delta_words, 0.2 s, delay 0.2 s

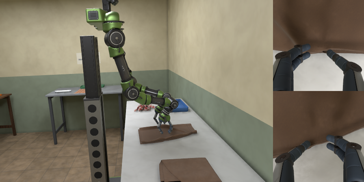R 200 647 1461, 7 100 0, 100 -7 6, 39, tips 0 -29 146, 12 27 147, -12 27 147. L 188 647 1664, 7 100 0, -100 7 -6, 40, tips 0 29 146, 12 -28 147, -12 -28 147. Base. Camera 709, -1 21 98, 100 4 0

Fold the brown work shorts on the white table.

R down 2 away 1 tipaway 0 open 1t500501500i500499500m500500500 L right 1 down 1 away 2 tipaway 0 open 1t500499500i500501500m500501500 B500500500
